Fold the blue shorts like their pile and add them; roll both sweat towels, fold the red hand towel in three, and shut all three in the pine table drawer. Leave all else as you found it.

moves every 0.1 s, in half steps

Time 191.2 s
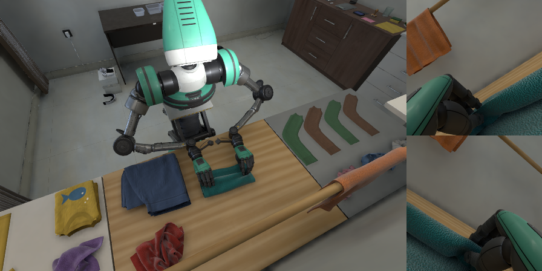C553 R512725344533569436524428435007t515533625i521556627m502554629r486550623l473549609e406696383 L556726360516570430476572566003t516463625i522444627m500446628r487452622l473451609e594694476

R499498498
hold
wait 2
R497500502501500502500t504535485i498475490m503486492r501500499l499502500 L498498501501500502500t503466484i497524490m504513493r500499500l499498500
R496500505504500502500t502517494i500492497m502500496r500511501l497512502 L496498505504500502500t501485494i499506498m503501497r500492500l497491501
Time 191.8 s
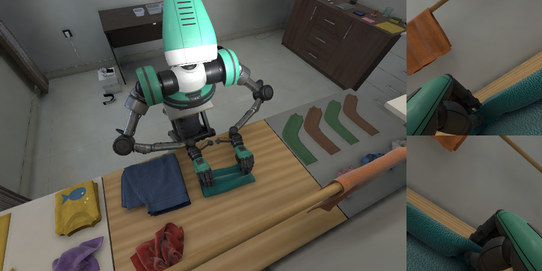C553 R512725345532570437524429434008t515533625i521557627m501554629r487551623l472550609e406696383 L555726361516570431476571566004t516464625i521444627m500446628r487451622l472450609e594694476

R496496508510500503500t500492500i500514500m502516497r500519500l498525501 L496496508510498503500t499511500i499487499m503484498r499473502l498474501
R496496511516500505500t500482500i500521498m502521497r500523499l500527500 L494496509516498505500t499523500i500479498m501477498r500474501l500472500
R496494511520500507500t500481500i499522497m502518498r501516499l502520498e497486490 L496494511520500507500t499525500i499480498m502480498r501482500
R496490511524500509500t500485499i499515496m501513498r501509499 L497492512524500509500t500517499i500485498r501492498l502491499
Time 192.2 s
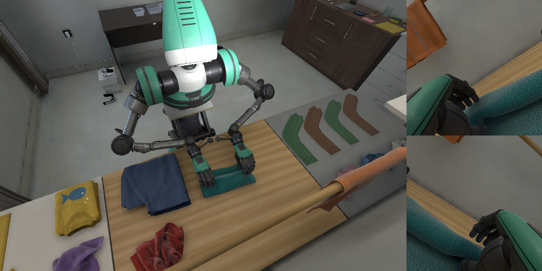C553 R511725347529579446527439426045t515516625i521577625m504575626r487574622l472578610e405694382 L554726363513579440473561574046t515484625i521424626m503423626r487425623l471422610e596692475

R497484510528500511500t500496499i500505499m500505499r501506499l501504499 L497486510528500511500t500505499i500495499m502496499r500495498l501496499
R498480504531500512500 L496478505531500512500t500499500i500499500m501500500r500496499
R501474494531500512500t500502500i500498501 L501472494533502511500
R505470486532500513500 L504468485534502512500
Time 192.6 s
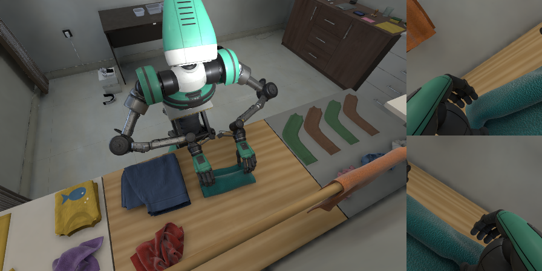C553 R510721348522591465531459414049t515515624i521579625m504579625r488578622l472580609e406691379 L554721364506591459469541586049t515485624i521421625m504422626r488421622l472419609e598688472

R507478480535500514500 L506478478535500514500e509476451
R509490476535500514500 L509490476535500514500
R510498473534500512500 L510498473535500514500
R510498473534500512500e529482476 L510498473534500512500
